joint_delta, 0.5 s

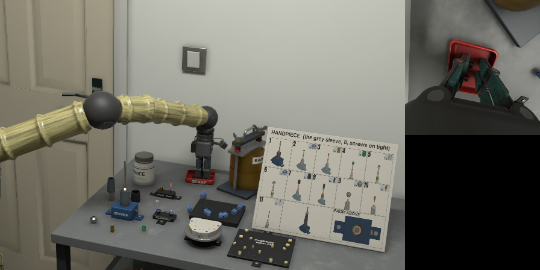R joints 114 4 49 60 -47 -73 58, 928 46 23, 0 0 -100, -31 -95 0, 23. Torso joints 510. Base. Camera 562 -1902 896, 17 93 -34, 99 -16 5

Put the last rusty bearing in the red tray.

R529517495523512491510500 B500500500
